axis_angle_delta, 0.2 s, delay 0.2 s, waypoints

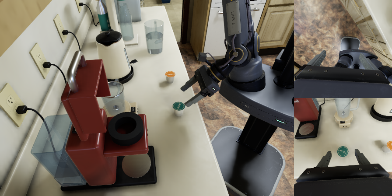R 409 -254 97, 50 -50 -71, -71 -70 0, 76. L 318 202 363, 0 0 -100, 0 -100 0, 110. Camera 885 17 612, -50 -51 -70, -67 74 -7

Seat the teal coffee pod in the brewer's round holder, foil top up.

right position: 0.5 -0.4 -1.0; rotation: -0.93 -0.31 0.19 0.5; gripper: 7.3
left position: 0.0 0.0 0.0; rotation: 0.09 -0.99 -0.07 0.1
